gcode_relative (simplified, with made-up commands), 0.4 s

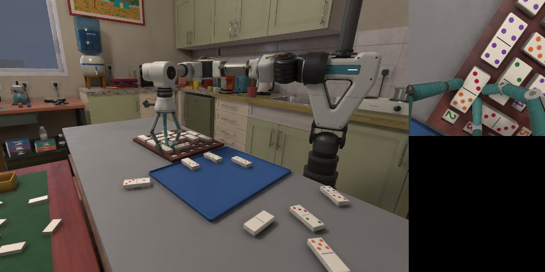R 448 -548 28, 0 0 -100, -98 18 0, 25, tips 0 -30 199, 10 8 198, -12 7 198. Base. Camera 1035 11 330, -80 -52 -30, -55 84 2

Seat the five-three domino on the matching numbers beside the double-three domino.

G91 G1 X-0.3 Y0.5 Z0.9 A0.0 B0.0 C0.0 S24.9
M100 (thumb) 0.0 -18.7 4.1
M100 (index) 3.4 14.8 3.5
M100 (middle) -0.1 9.5 1.0
